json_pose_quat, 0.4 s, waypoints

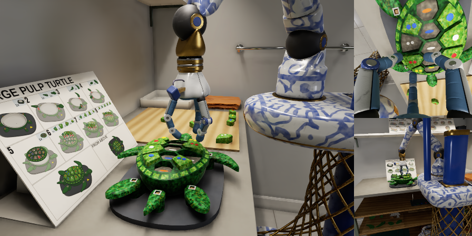R 365 301 942, -2 0 -100, 74 -68 -2, 47, tips 0 -31 147, 28 16 147, -28 16 147. Base. Camera 272 847 1149, 22 -93 -29, -97 -23 -1
{"arm": {"position": [0.365, 0.301, 0.942], "rotation": [0.006, -0.915, -0.403, 0.011], "gripper": 0.047, "thumb": [0.000, -0.031, 0.147], "index": [0.028, 0.016, 0.147], "middle": [-0.028, 0.016, 0.147]}, "base": [0.000, 0.000, 0.000]}

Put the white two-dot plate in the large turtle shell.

{"arm": {"position": [0.338, 0.137, 0.914], "rotation": [0.027, -0.962, -0.267, 0.045], "gripper": 0.054, "thumb": [0.000, -0.035, 0.147], "index": [0.030, 0.018, 0.147], "middle": [-0.030, 0.018, 0.146]}}
